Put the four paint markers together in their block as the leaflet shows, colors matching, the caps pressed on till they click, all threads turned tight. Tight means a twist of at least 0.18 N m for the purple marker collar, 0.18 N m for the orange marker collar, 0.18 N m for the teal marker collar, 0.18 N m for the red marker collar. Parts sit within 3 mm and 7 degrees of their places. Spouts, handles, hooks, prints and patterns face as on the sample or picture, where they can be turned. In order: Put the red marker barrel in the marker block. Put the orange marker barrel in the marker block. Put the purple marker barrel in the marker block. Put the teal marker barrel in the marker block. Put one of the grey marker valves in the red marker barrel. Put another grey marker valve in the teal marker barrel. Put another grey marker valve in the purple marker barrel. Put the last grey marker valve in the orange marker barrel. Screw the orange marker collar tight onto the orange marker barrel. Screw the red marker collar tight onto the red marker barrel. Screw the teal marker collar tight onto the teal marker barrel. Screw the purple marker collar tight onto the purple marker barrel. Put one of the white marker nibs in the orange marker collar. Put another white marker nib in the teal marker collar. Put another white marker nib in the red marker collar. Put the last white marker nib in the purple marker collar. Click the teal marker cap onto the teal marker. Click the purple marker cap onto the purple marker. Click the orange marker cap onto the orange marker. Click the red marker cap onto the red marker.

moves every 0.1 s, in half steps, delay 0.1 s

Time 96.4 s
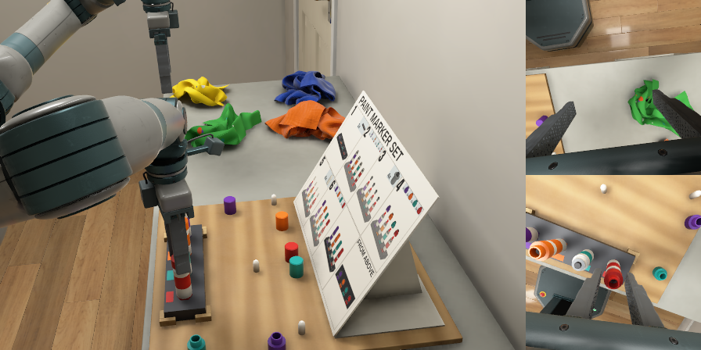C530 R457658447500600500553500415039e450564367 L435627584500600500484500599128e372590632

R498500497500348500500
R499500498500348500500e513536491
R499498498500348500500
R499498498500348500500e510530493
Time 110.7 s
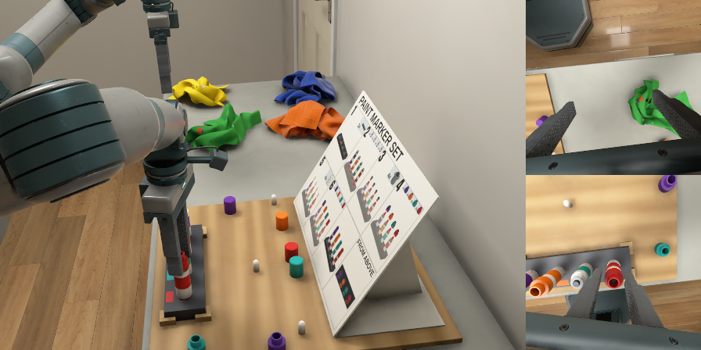C530 R456659447500600500495500400039e448559369 L435627584500600500484500599128e372590632

R498500497500348500500
R499500498500348500500e514536489
R499500498500348500500
R499498498500348500500
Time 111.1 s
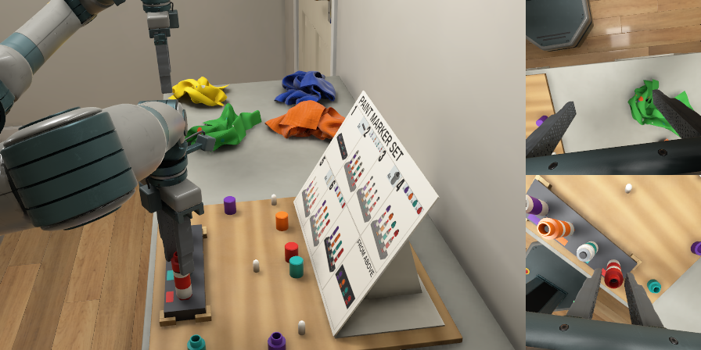C530 R456659447500600500569500428039e450565367 L435627584500600500484500599128e372590632

R499498498500348500500e512534489
R499498498500348500500
R499500498500350500500e510530493
R499500498500350500500
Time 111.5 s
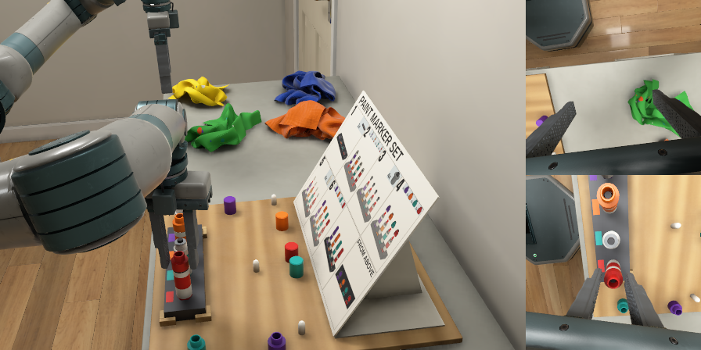C530 R456659447500600500600500501039e452570365 L435627584500600500484500599128e372590632

R499500498500348500500e510530493
R499498498500348500500
R499498498500348500500e509528496
R498498497500348500500
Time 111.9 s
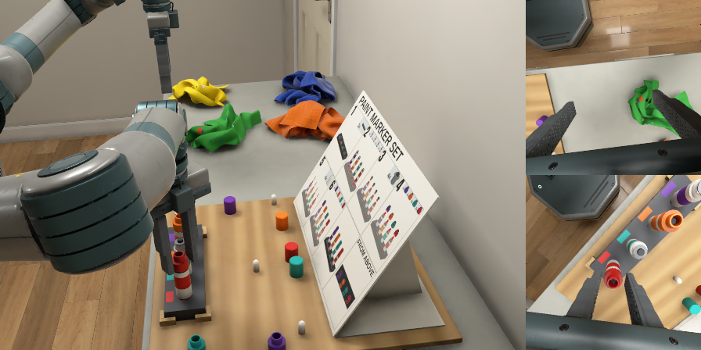C530 R457659447500600500568500574039e453575364 L435627584500600500484500599128e372590632

R497500500500348500500e509528498
R497498500500348500500
R499500498500348500500e508526497
R499498498500348500500
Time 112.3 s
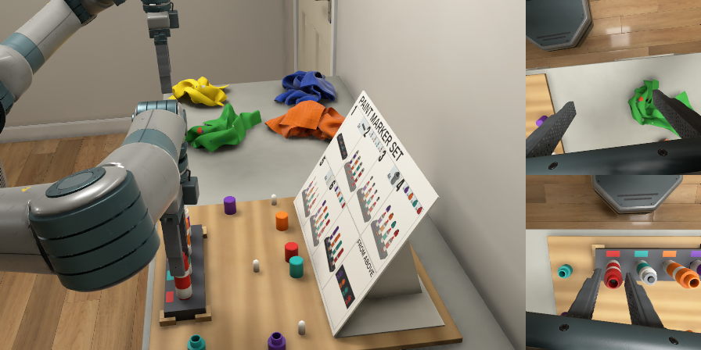C530 R456659447500600500493500600039e455579363 L435627584500600500484500599128e372590632

R498500497499348498500
R499498498499348498500e508524501
R499498498499354498500
R499498498500378500500
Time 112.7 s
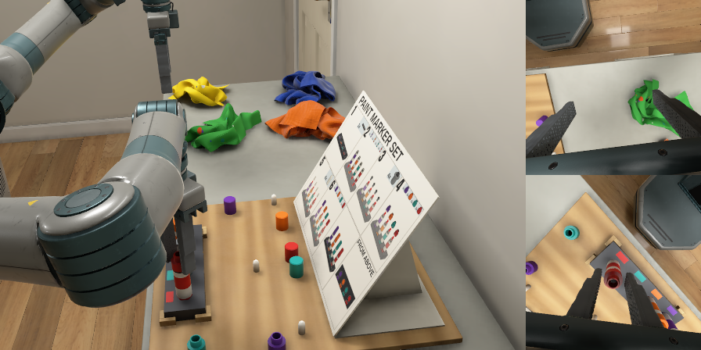C530 R456659447500600500422500563039e456583362 L435627584500600500484500599128e372590632

R499500498500410500500
R498500497500446500500e502508499
hold
hold
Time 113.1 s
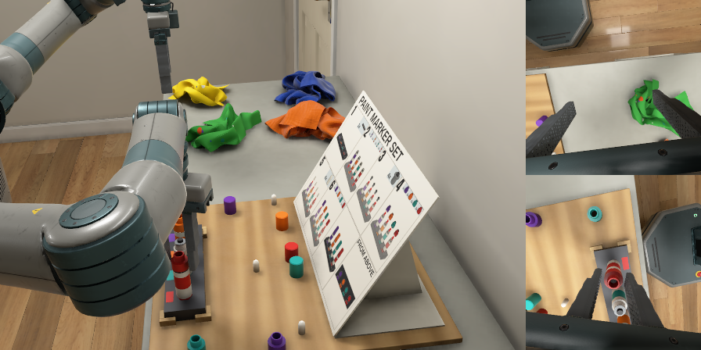C530 R457659447500600500402500519039e456586362 L435627584500600500484500599128e372590632

R497498500500496500461
hold
R499498498500500500500
hold
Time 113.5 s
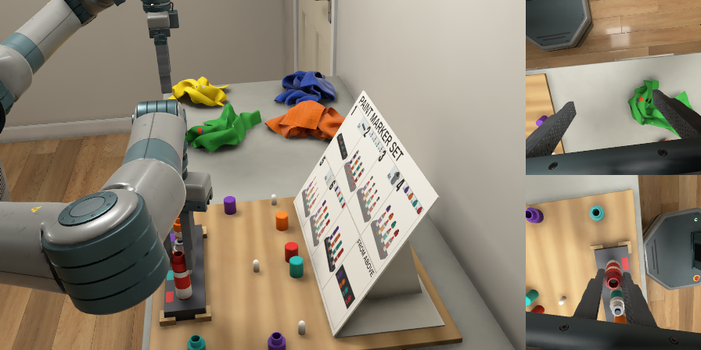C530 R456659447500600500401500517029e456586362 L435627584500600500484500599128e372590632

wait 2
R499498498500546500500
R499498498500592500500e497484502
R499498498500630500500
R499498498500646500500
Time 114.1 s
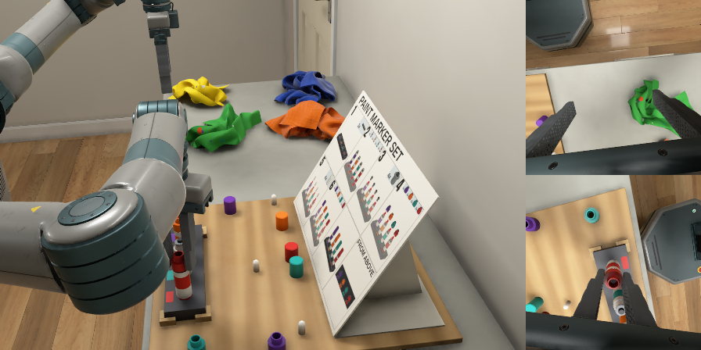C530 R456659447500600500406500534029e456585362 L435627584500600500484500599128e372590632

R499498498500650500500e495476506
R499498498500652500500
R499498498500652500500
R499498498500654500500e494474505
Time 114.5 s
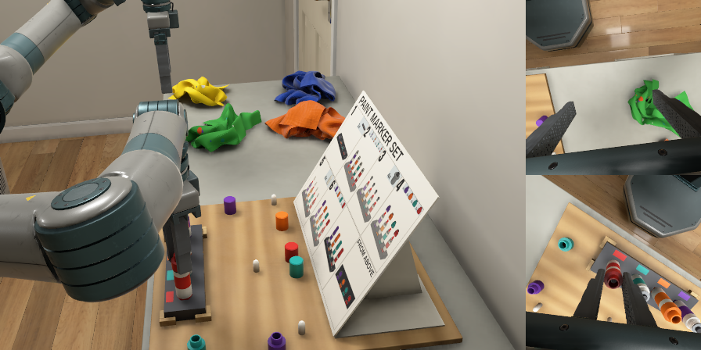C530 R456659447500600500467500595029e455580363 L435627584500600500484500599128e372590632

R499498498500654500500
R499498498500654500500e492466509
R498498497500654500500
R498498497500654500500
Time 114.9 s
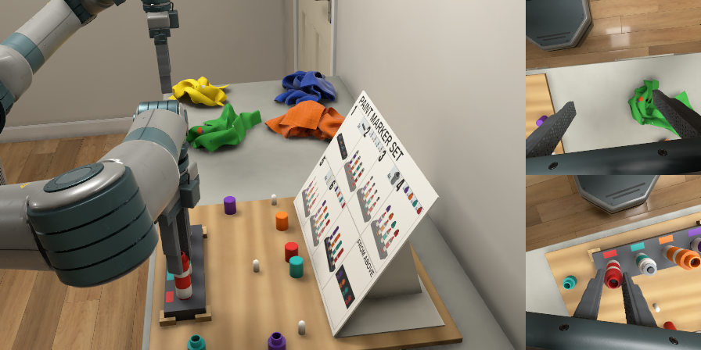C530 R457659447500600500547500588029e454576363 L435627584500600500484500599128e372590632

R498498497500654500500e492472506
R499498498500652500500
R497496500500652500500
R497496500500652500500e492468513
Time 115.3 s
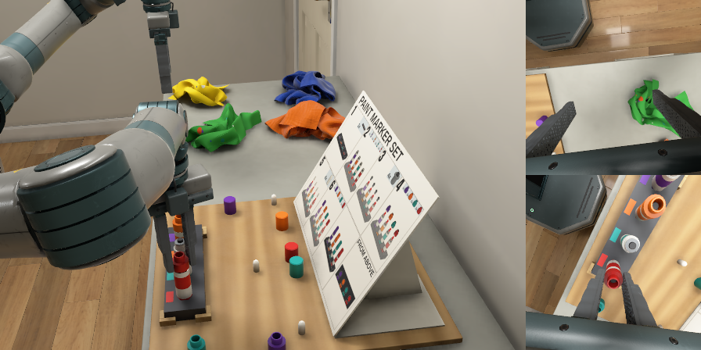C530 R457659447500600500594500535029e453573364 L435627584500600500484500599128e372590632

R497496500500654500500
R499496498500654500500e489464513
R499498498500654500500
R499498498500654500500e489466513
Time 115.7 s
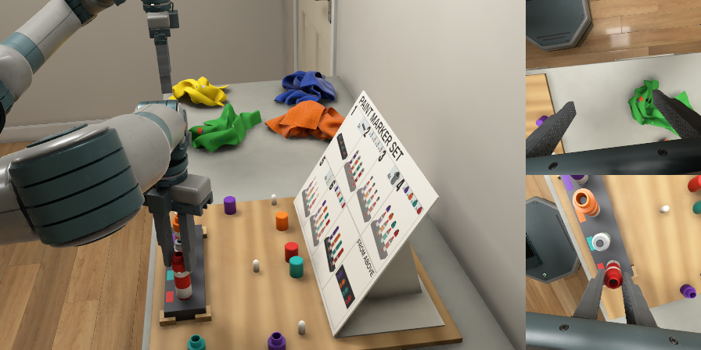C530 R457659447500600500584500446029e451566366 L435627584500600500484500599128e372590632

R499498498500654500500
R497498500502654499500e486462515
R497498500502652499500
R497498500502652499500e484458519
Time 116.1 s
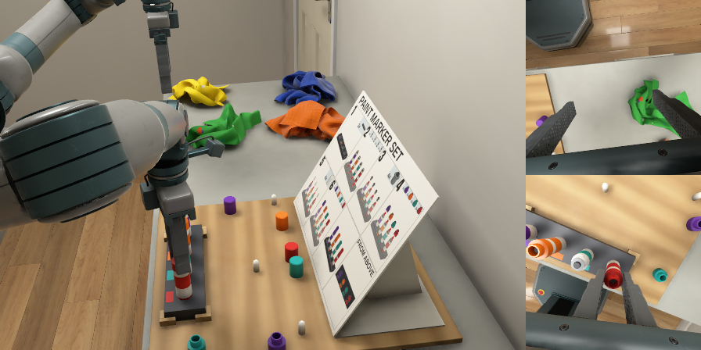C530 R457659447500600500527500404029e449562367 L435627584500600500484500599128e372590632

R499496498500652500500
R499496498500648500500
R499498498500624500500
R499500498502592499500e489474515
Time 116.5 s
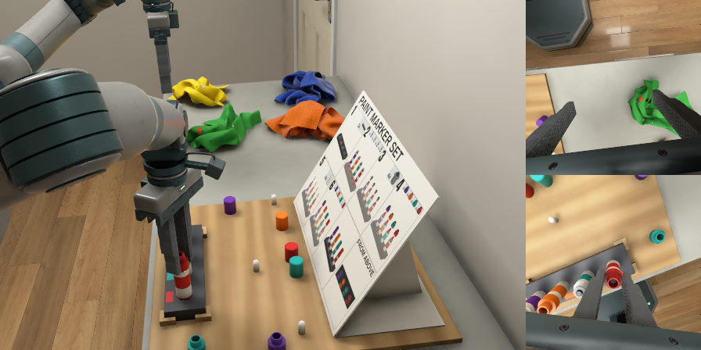C530 R456659447500600500441500419029e447555371 L435627584500600500484500599128e372590632

R499500498502556499500
hold
R499500498500512500500
hold
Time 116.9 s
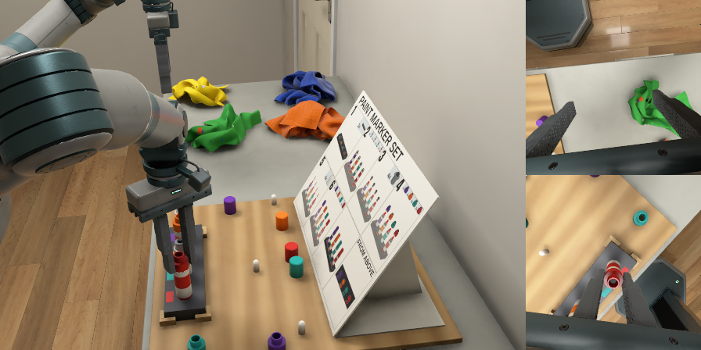C530 R456659447500600500420500441029e445552372 L434627584500600500484500599128e372590632

hold
hold
R499500498500528500500
R499500498500550500500
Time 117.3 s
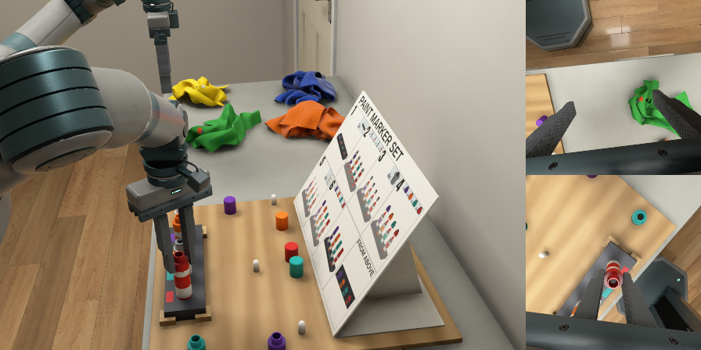C530 R456659447500600500419500442029e445552372 L435627584500600500484500599128e372590632

R499500498500550500500
R499500498500536500500
hold
hold
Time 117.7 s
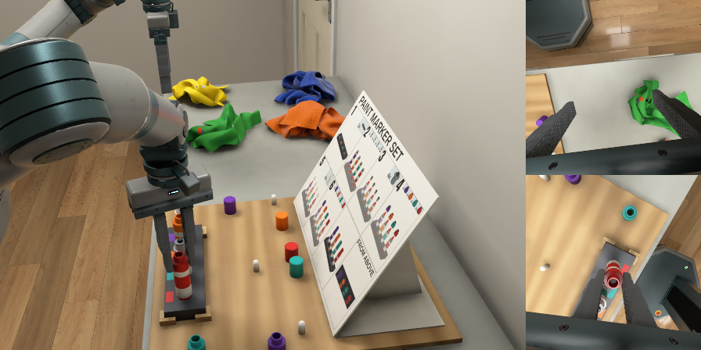C530 R456659447500600500408500460029e445551374 L434627584500600500484500599128e372590632

hold
hold
R498500497500502500515
hold
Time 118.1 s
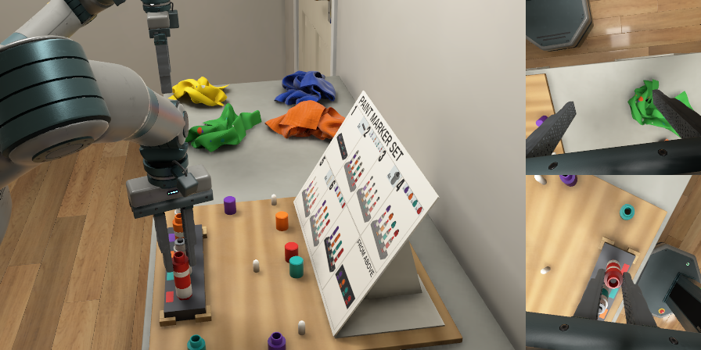C530 R456659447500600500407500463029e445550374 L434627584500600500484500599128e372590632

hold
R499498498
R499498498502494499500
R499498498502454499500
R499498498500410500500
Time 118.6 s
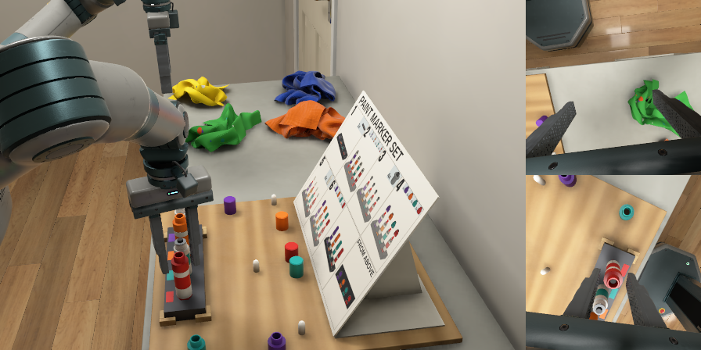C530 R456659447500600500408500462044e445551373 L435627584500600500484500599128e372590632

R498500497500372500500e519540481
R499496498500360500500
R499480498500382500500
R498460497500412500500
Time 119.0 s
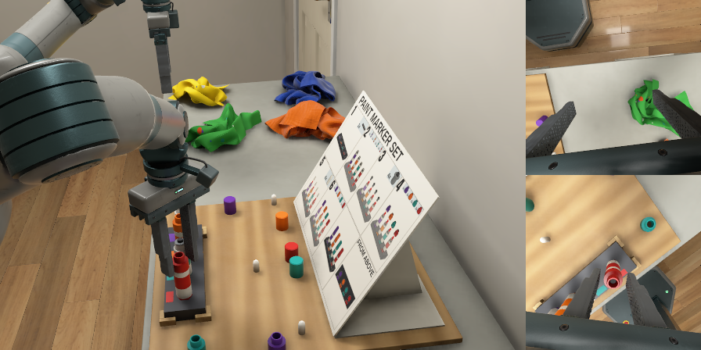C530 R456659447500600500440500420044e447555371 L435627584500600500484500599128e372590632

R500434490500436500500
R505420476500448500500
R512436446500454500500e463504436
R521470417500456500500e463526416
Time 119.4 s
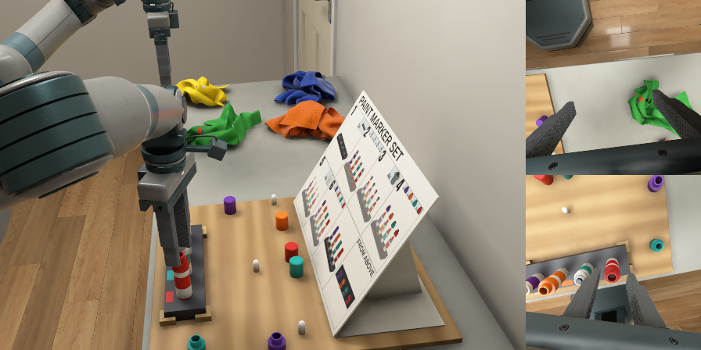C530 R457650445500600500483500401044e443556364 L434627585500600500484500599128e372590633

R525512399500456500500e467550405
R527544395500456500500e474566407
R525572402500456500500e484576420
R522588415500456500500e489578434
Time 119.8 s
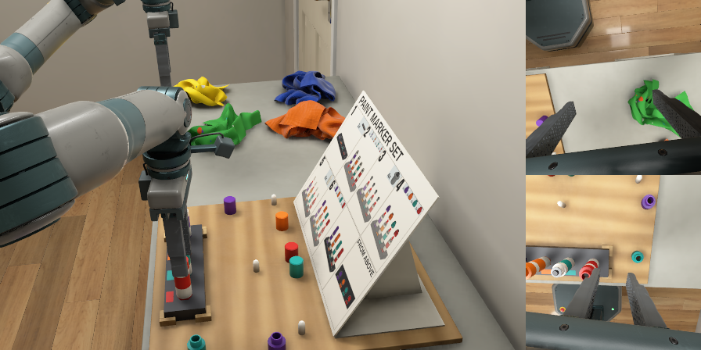C530 R461651431500600500507500400044e439565349 L435627584500600500484500599128e372590632

R516594434499456498500
R511592455499456498500
R505576474499456498500
R502560486500458500500
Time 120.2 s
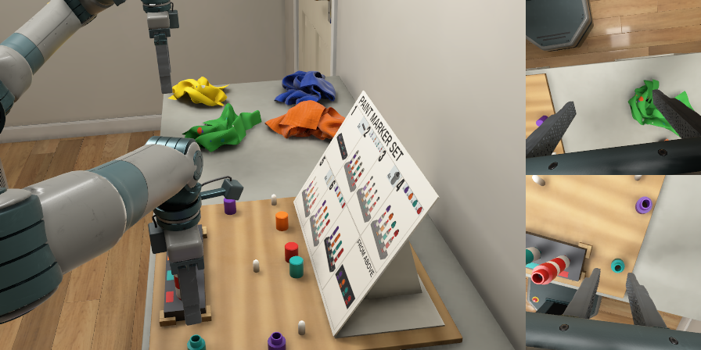C530 R464664421500600500528500404044e438573343 L435627584500600500484500599128e372590632

R500536493500470500500
R498518497500482500500
hold
hold
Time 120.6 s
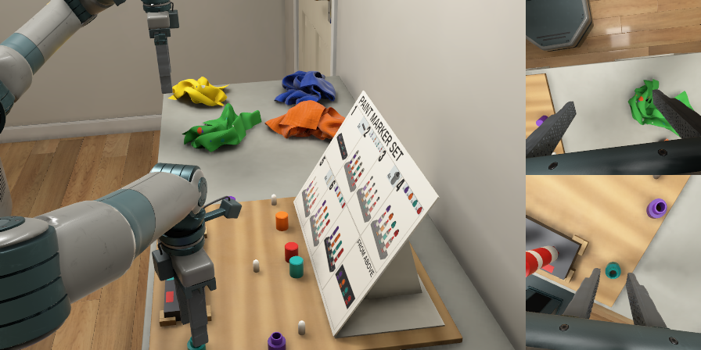C530 R464672419500600500545500411044e439578342 L435627584500600500484500599128e372590632

hold
hold
R499516498
R499532498e513536498
R497548500e517546500
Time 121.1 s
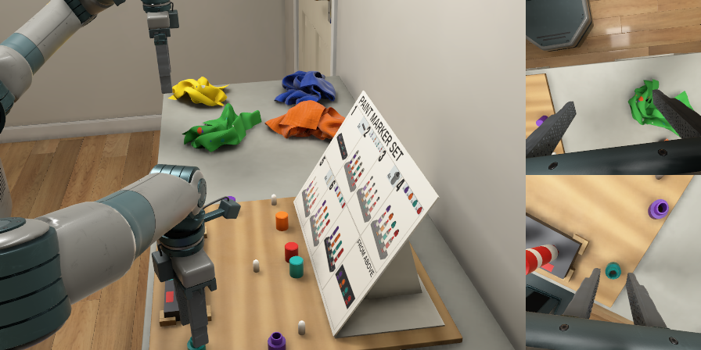C530 R464672420500600500546500411044e440579342 L435627584500600500484500599128e372590632

R499550498
R499540498
R499526498
hold
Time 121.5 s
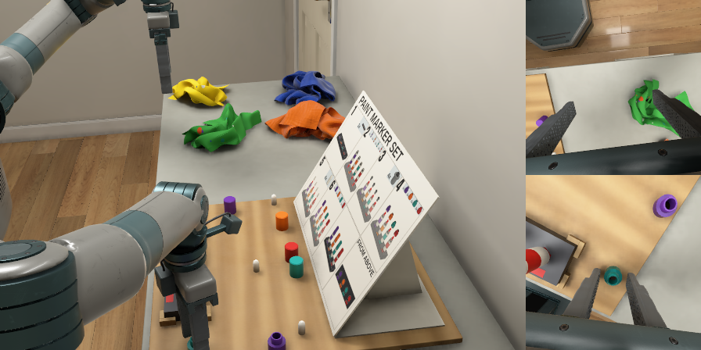C530 R464680419500600500546500411044e442586342 L435627584500600500484500599128e372590632

hold
hold
R498500501500500500460
R498500501500500500460
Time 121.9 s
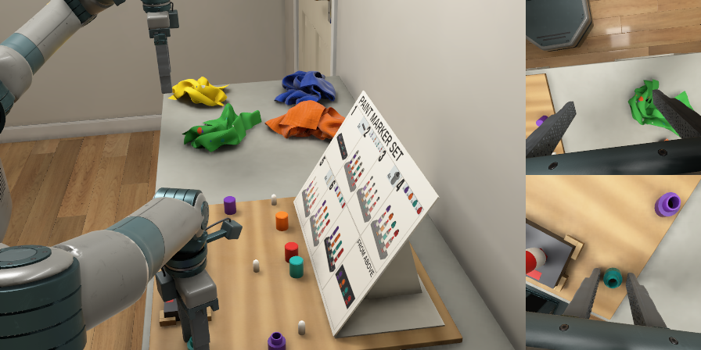C530 R464681419500600500546500411044e442586342 L435627584500600500484500599128e372590632

R498498501500500500464
hold
R499496498500498500500
R499478498500484500500
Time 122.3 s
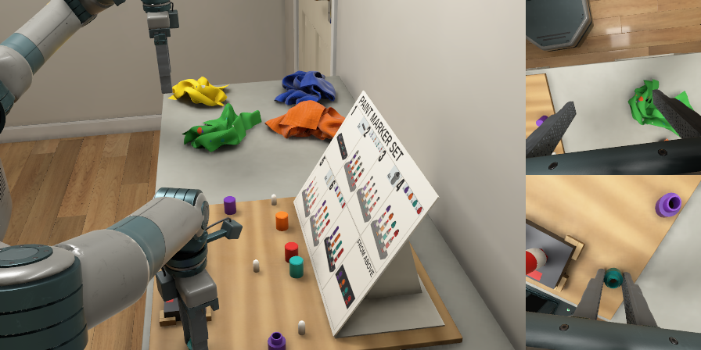C530 R464681420500600500546500411029e442586342 L435627584500600500484500599128e372590632

R497456500500468500500
R496426505502454499500
R494404509500448500500e484454499
R492386523500446500500e489442513
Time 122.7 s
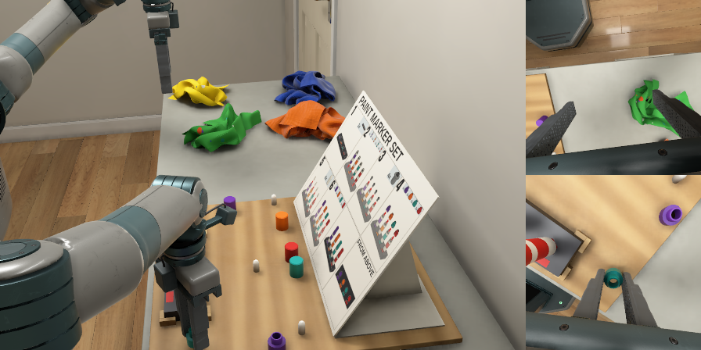C530 R464675420500600500560500420029e441584342 L435627584500600500484500599128e372590632

R488380538500446500500e499436528
R485384561500446500500e511432549
R480398581500446500500
R475422601498446501500
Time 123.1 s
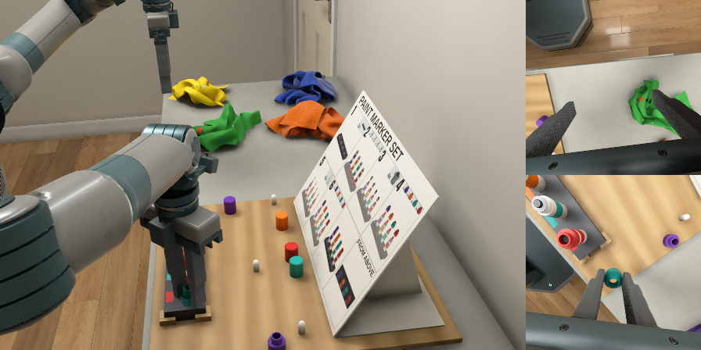C530 R463657426500600500580500440029e440575344 L435627584500600500484500599128e372590632

R471446619500446500500
R469470627500446500500
R467490631500446500500e560474622
R469508620501446502500e555486619
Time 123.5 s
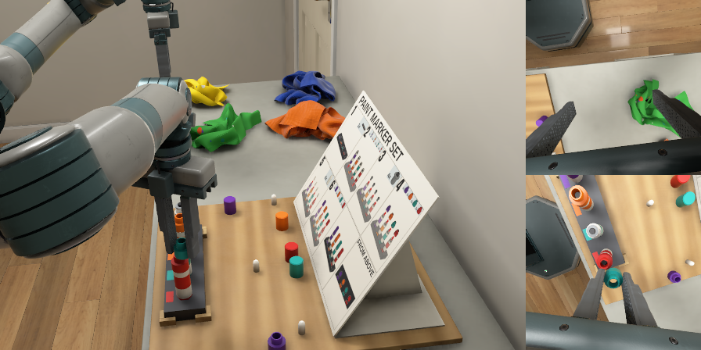C530 R458648447500600499595500470029e449565364 L435627584500600500484500599128e372590632

R473520605503446500500
R480532574503446500500
R488536544503448500500
R493528518502462499500
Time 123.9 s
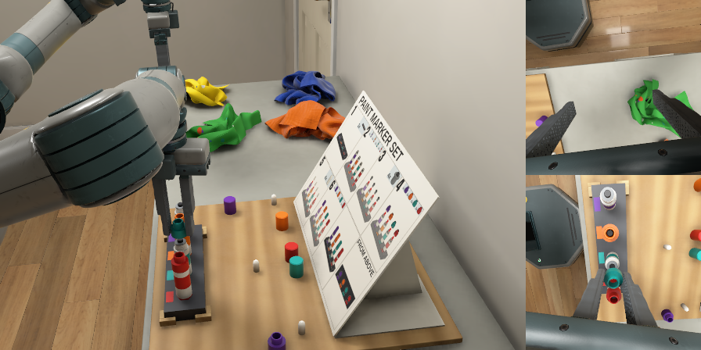C530 R455652461500600500600500499029e456566378 L435627585500600500484500599128e372590632

hold
R497506500
hold
hold
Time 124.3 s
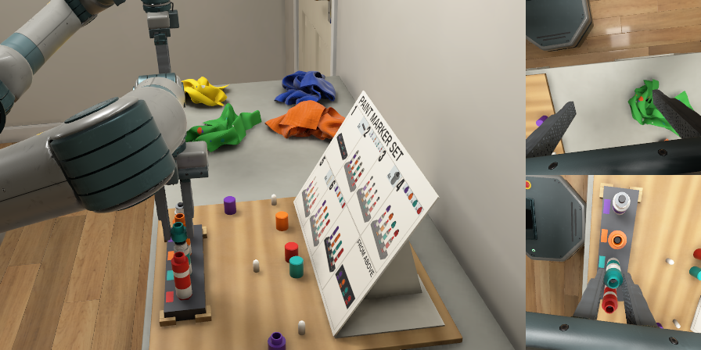C530 R455654462500600500600500508029e457568379 L435627584500600500484500599128e372590632

hold
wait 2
R499498496
hold
hold
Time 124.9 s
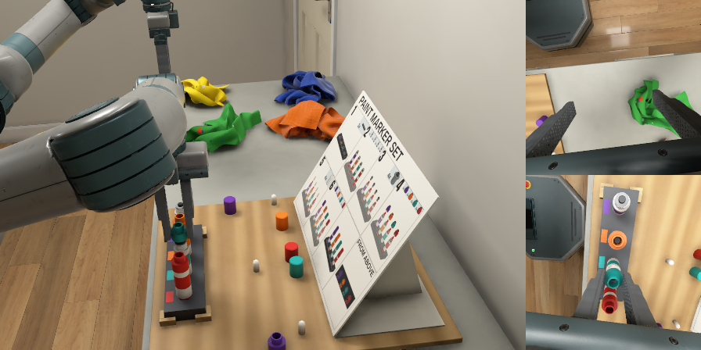C530 R455654462500600500600500508029e457568379 L435627584500600500484500599128e372590632

R499504496
R498510497
R498516497
R498516497
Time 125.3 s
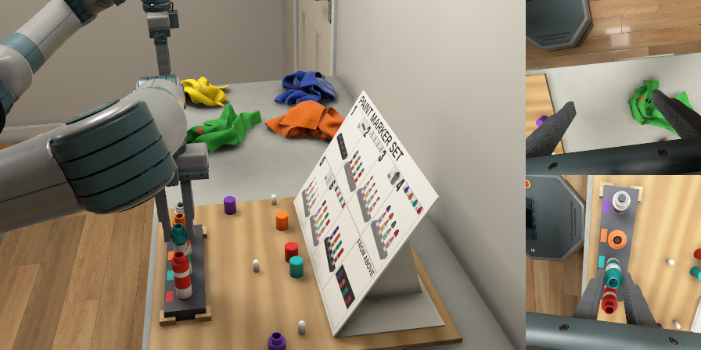C530 R455656462501600500600499508029e458568379 L435627584500600500484500599128e372590632

R499516498
R499514498
hold
hold
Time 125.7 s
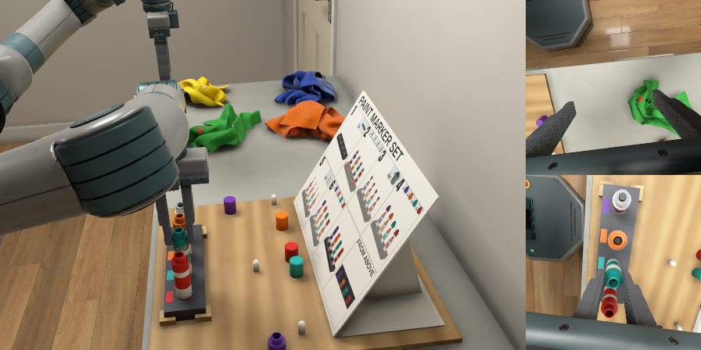C530 R455657462501600500600499508029e458569379 L434627584500600500484500599128e372590632

hold
hold
hold
R499504498500542500500e498490504
R499504498500586500500
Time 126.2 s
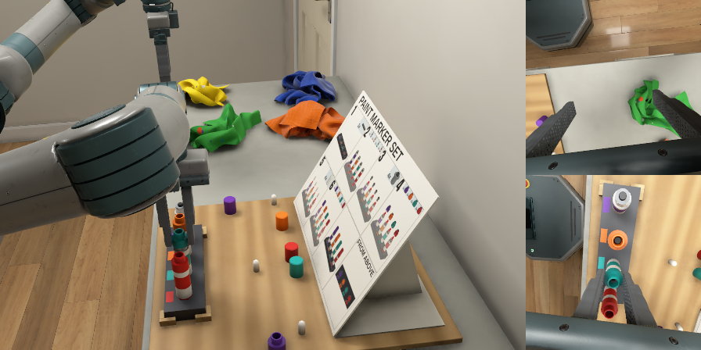C530 R455658462500600500600500508029e458570379 L434627584500600500484500599128e372590632

R499504498500622500500e490470510
R499504498502638499500
R498504497502644499500e486464511
R499504496502646499500
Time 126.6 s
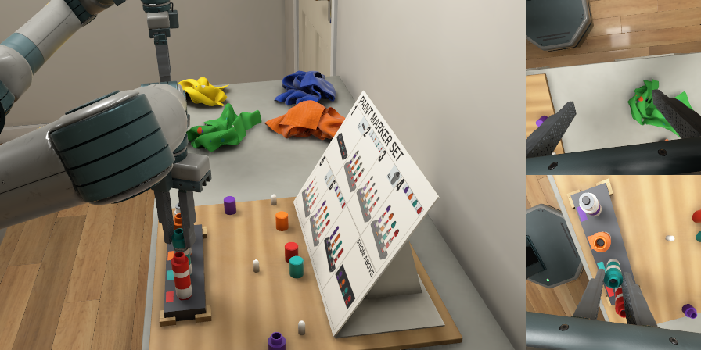C530 R455658462500600500586500449029e456564381 L434627585500600500484500599128e372590632

R499502496502646499500
R500502497500646500500e485460516
R499502498500646500500
R499502498500646500500
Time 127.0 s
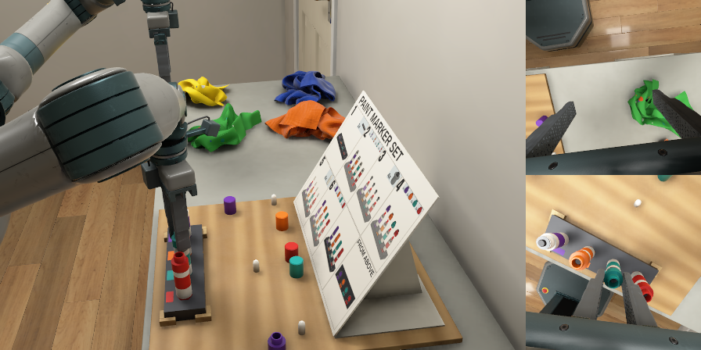C530 R455658462500600500535500406029e454560382 L434627584500600500484500599128e372590632

R499502498500646500500e479454525
R500502497500646500500
R500502497500646500500
R499502496500642500500
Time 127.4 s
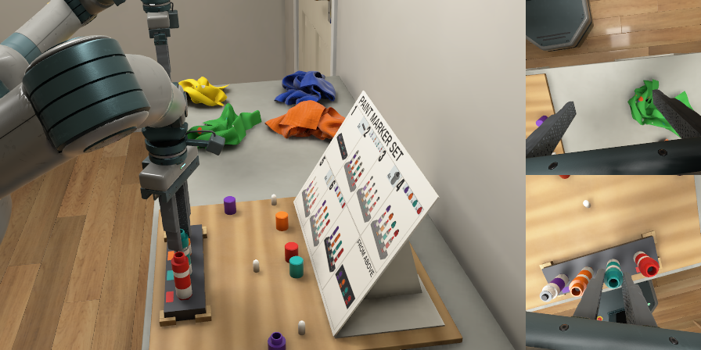C530 R455658462500600500459500409029e451553385 L434627584500600500484500599128e372590632

R499502496499618498500
R499502496499588498510
R499502496499554498500
R499500498
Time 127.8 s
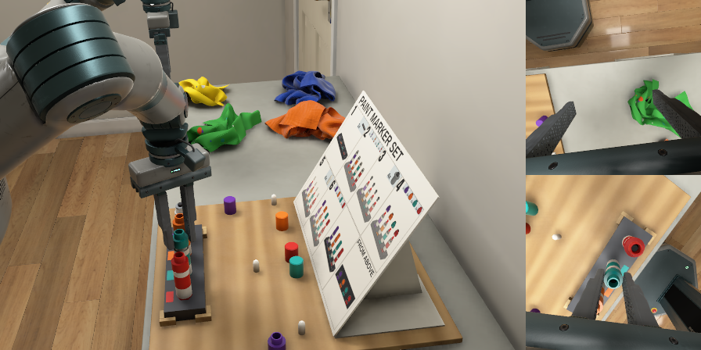C530 R455658461500600500412500453039e448547389 L434627585500600500484500599128e372590632

hold
R499498498500496500500
R499498498500456500500
R499498498500412500500e519532481
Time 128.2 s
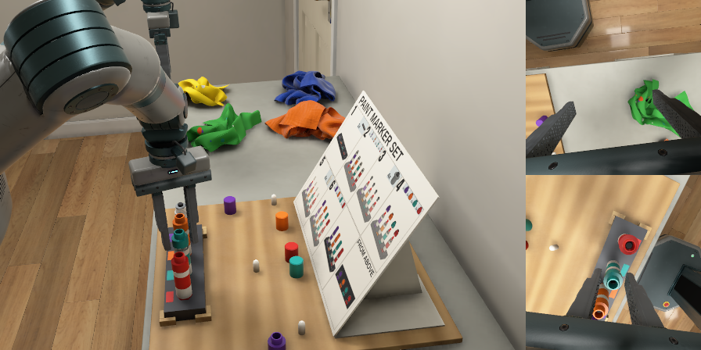C530 R455658462500600500407500464039e447545390 L435627584500600500484500599128e372590632

R499498498500376500500
R499498498500360500500
R499498498500354500500e528550474
R499500498500352500500
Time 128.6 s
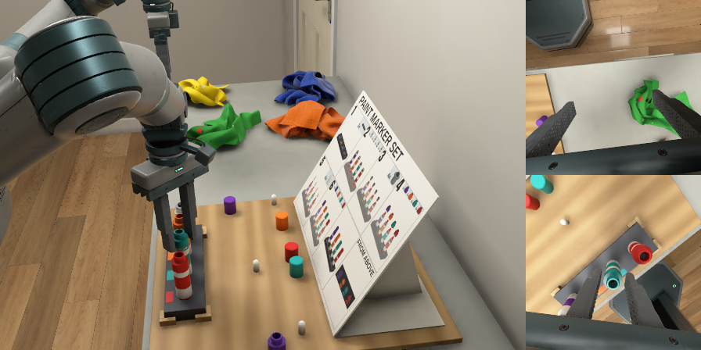C530 R455658462500600500439500421039e450551387 L435627584500600500484500599128e372590632

R499500498500350500500
R498500497500350500500e522548479
R498500497500350500500
R498498497500350500500e518542484
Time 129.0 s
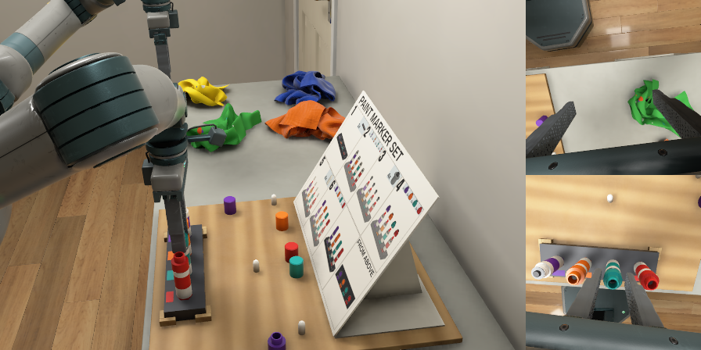C530 R455658462500600500515500401039e454559383 L435627584500600500484500599128e372590632

R499498498500350500500
R499498498500348500500e518542487
R499500498500348500500
R499500498500350500500e514540489
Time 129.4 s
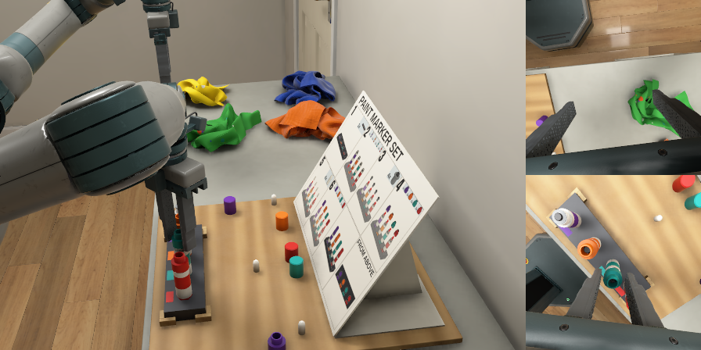C530 R455658462500600500587500451039e457567380 L435627584500600500484500599128e372590632

R498500497500350500500
R499498498500350500500e512536493
R498498497500350500500
R499498498500350500500
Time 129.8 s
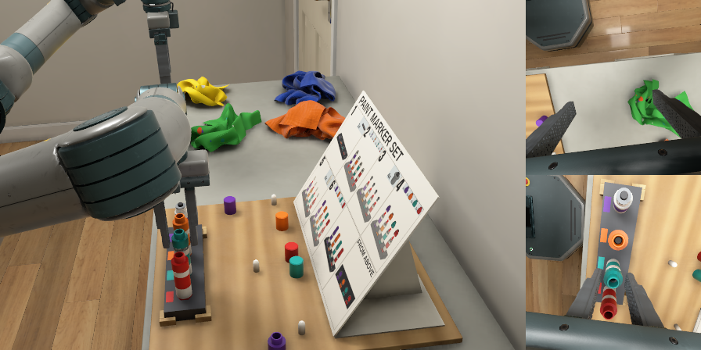C530 R455658462500600500596500530039e459572379 L435627584500600500484500599128e372590632

R499500498500350500500e512536496
R499500498500350500500
R499500498500350500500
R498498497500350500500e509530498
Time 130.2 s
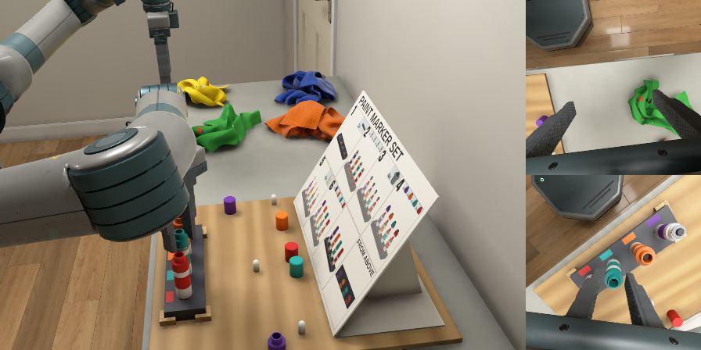C530 R455658462500600500545500590039e461578378 L435627584500600500484500599128e372590632

R498498497499350498500
R498498497499348498500
R496500498499348498500e510530503
R499500498500348500500
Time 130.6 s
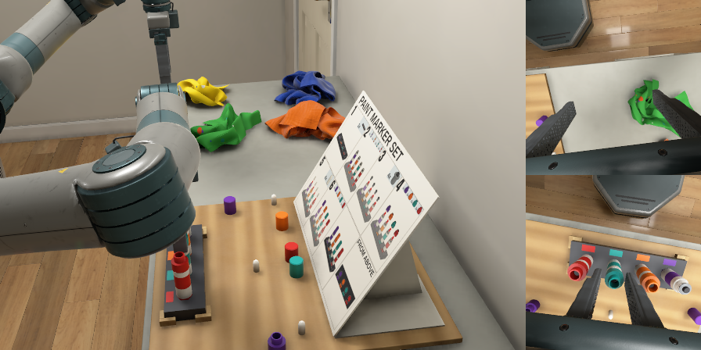C530 R455658461500600500476500597039e462581377 L435627584500600500484500599128e372590632

R499500498500350500500e507526502
R499498498500354500500
R499496498500380500500
R499496498500410500500
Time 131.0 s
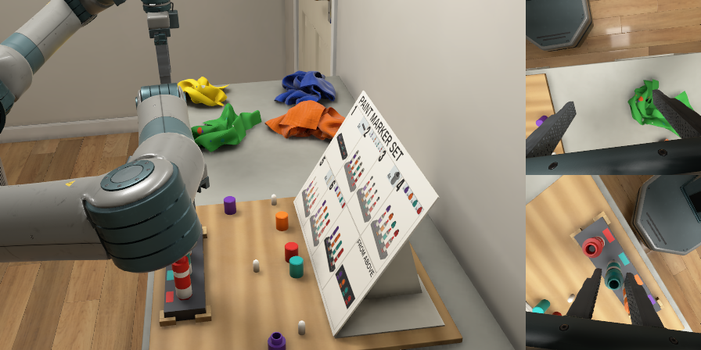C530 R455658462500600500409500541039e463587377 L435627584500600500484500599128e372590632

R499496498500446500500
hold
hold
R498498497499498498461
